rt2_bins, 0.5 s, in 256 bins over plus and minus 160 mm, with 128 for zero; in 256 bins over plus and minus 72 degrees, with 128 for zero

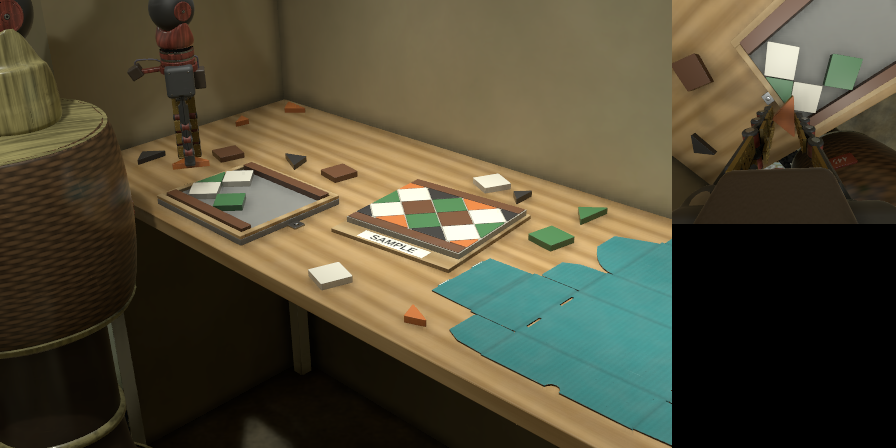R 354 70 86, 0 1 -100, -36 -93 -1, 33. Base. Camera -208 -1513 709, 44 79 -43, 86 -50 -5

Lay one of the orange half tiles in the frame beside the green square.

0 123 67 119 128 128 63 210 128 128 128
